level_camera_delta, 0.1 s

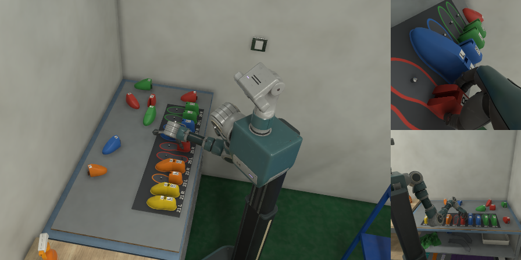R 32 1464 1458, 29 96 -4, 17 -1 99, 35, tips 15 20 125, 24 71 125, 6 69 126, -10 43 56, -22 42 51. Base. Camera 1519, 5 68 73, 100 -7 0

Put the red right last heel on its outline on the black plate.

R500498500500500500502t500499500i500502500m500502500r500499500l500500501 B500500500
